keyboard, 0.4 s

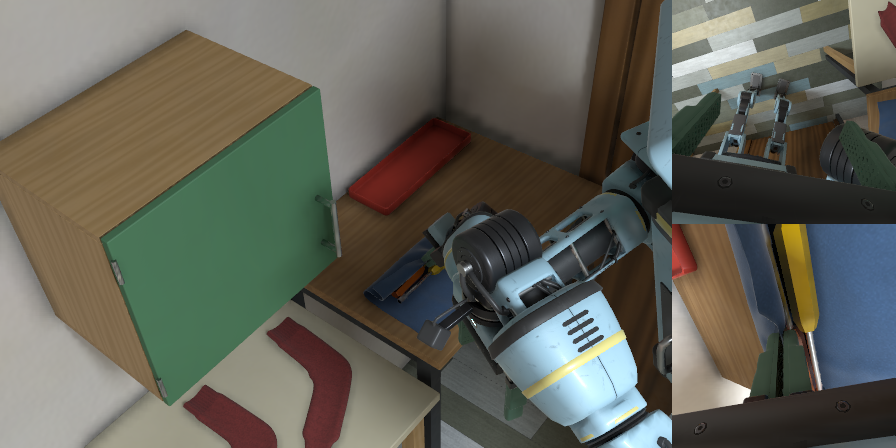R 83 1216 1157, -43 79 43, 58 61 -54, 2. L 114 853 619, 1 100 0, -34 0 94, 110. Base. Camera 1266, -6 69 72, 100 8 0

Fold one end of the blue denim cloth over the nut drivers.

-
